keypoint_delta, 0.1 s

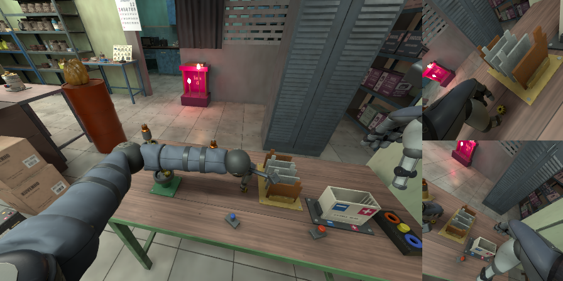R 330 202 217, 0 100 0, 34 0 94, 96, tips 15 -12 123, 21 106 124, 4 106 125, -13 107 122, -28 104 102. L 136 492 388, -1 100 0, -50 -1 -87, 20, tips 15 -22 125, 15 -72 126, 7 -43 74, -10 -40 66, -21 -39 60. Camera 540, 0 59 81, 100 0 0

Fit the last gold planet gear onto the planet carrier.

R500500500 L499509499503501506497500499t500499500i500500499m500500500l500500500
